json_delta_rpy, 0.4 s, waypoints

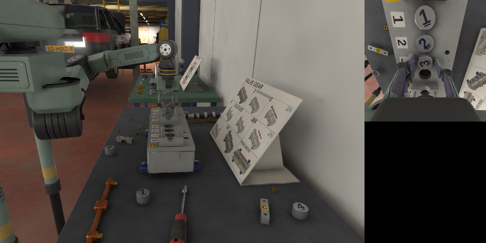R 536 284 131, 0 0 -100, 100 0 0, 45. Base. Camera 506 -662 418, 9 94 -33, 100 -9 2

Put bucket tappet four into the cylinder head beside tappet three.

{"arm": {"position": {"x": 16.0, "y": -25.2, "z": 64.5}}, "base": {"forward": 0.0, "left": 0.2, "turn_left": 0.0}}
